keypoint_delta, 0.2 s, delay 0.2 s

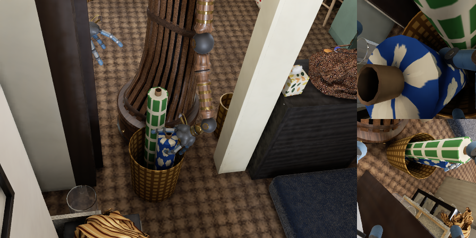R -272 1253 1475, 52 82 -23, 8 -31 -95, 195, tips 0 -110 179, 109 0 179, 0 109 179, -109 0 179. L 110 1611 1190, -69 72 7, 9 -1 100, 96, tips 0 60 178, 115 0 177, 0 -56 179, -115 0 177. Camera 2163, 8 76 64, 99 -10 0

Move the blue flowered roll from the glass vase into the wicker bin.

R500500500 L499504505499503500503500487t500504500i500500500m500497500r499500499
